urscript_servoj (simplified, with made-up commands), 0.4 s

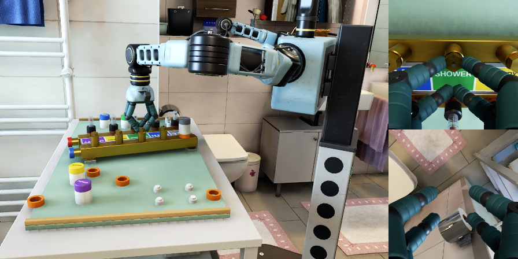R joints 96 63 -80 99 -85 104 127, 473 -309 188, 0 0 -100, -1 100 0, 34, tips 18 -25 131, 19 25 131, -19 25 131, -19 -24 131. L joints 119 71 -122 103 -83 84 78, 456 370 100, 0 0 -100, 65 76 0, 13, tips 19 15 130, 19 -14 131, -19 -7 128, -19 6 128. Torso joints 663. Base. Camera -156 1220 432, 42 -85 -31, -89 -46 4
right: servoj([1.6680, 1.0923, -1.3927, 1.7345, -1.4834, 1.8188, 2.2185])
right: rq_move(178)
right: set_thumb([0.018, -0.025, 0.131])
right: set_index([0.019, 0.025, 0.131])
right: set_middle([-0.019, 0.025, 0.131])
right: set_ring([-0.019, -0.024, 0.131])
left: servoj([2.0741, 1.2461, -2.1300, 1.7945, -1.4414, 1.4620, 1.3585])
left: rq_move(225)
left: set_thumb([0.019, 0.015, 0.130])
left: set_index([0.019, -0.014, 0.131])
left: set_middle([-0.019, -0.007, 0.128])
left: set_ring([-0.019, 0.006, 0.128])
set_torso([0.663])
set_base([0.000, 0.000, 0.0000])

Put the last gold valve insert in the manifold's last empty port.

right: rq_move(179)
right: set_middle([-0.019, 0.024, 0.131])
left: set_thumb([0.019, 0.017, 0.130])
left: set_index([0.019, -0.015, 0.131])
left: set_middle([-0.019, -0.008, 0.128])
left: set_ring([-0.019, 0.007, 0.128])
set_base([0.000, 0.000, -0.0002])
